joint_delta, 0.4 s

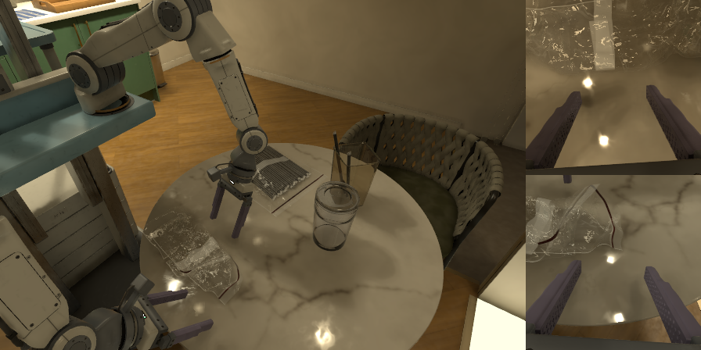R joints 5 67 90 77 51 30, 781 -47 799, 16 75 -64, 98 -21 0, 78. L joints 11 56 103 38 39 33, 681 170 790, -9 -41 -91, -98 20 1, 80. Torso joints 713. Camera 1072 -223 1411, -43 63 -64, 83 56 0

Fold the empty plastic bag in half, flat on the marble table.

R481407698573416386500
